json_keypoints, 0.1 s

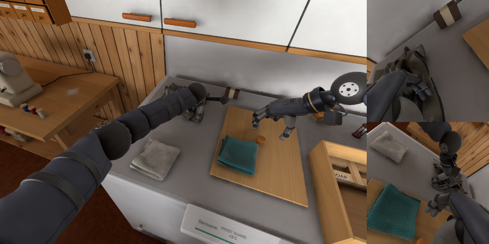R 495 -256 145, 0 0 -100, 57 82 0, 67, tips 15 6 125, 23 88 125, 6 88 125, -10 40 66, -21 39 59. L 704 -51 15, 0 0 -100, -98 17 0, 42, tips 15 -18 124, 23 -76 125, 6 -75 125, -10 -40 66, -21 -39 59. Base. Head 0 45. Camera 130 32 542, 71 -2 -71, 0 -100 2
{"right": {"points": [495.5, -255.9, 264.6, 470.7, -291.6, 144.6, 520.0, -220.3, 144.6], "thumb": [15.1, 6.0, 124.6], "index": [23.4, 87.7, 125.0], "middle": [6.5, 87.6, 125.1], "ring": [-9.9, 40.3, 66.3], "little": [-21.1, 39.1, 59.4]}, "left": {"points": [703.8, -51.3, 134.9, 673.1, -45.8, 14.9, 734.4, -56.5, 14.9], "thumb": [15.1, -18.2, 124.0], "index": [23.3, -75.6, 125.1], "middle": [6.1, -75.3, 125.0], "ring": [-9.7, -40.2, 66.2], "little": [-21.4, -39.2, 59.5]}, "base": [0.0, 0.0, 0.000], "head": [0.000, 0.784]}

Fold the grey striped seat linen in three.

{"right": {"points": [496.2, -256.2, 264.1, 471.3, -291.7, 144.1, 520.6, -220.4, 144.1], "thumb": [15.2, 6.1, 124.6], "index": [23.4, 88.4, 125.4], "middle": [6.4, 88.0, 125.4], "ring": [-9.9, 40.6, 65.7], "little": [-21.3, 39.6, 59.2]}, "left": {"points": [704.2, -51.0, 132.0, 673.0, -45.4, 12.1, 734.5, -56.1, 11.8], "thumb": [15.3, -18.8, 124.2], "index": [23.5, -75.0, 125.3], "middle": [6.1, -75.8, 125.0], "ring": [-9.7, -40.6, 66.1], "little": [-21.1, -38.5, 59.4]}, "head": [0.001, 0.783]}
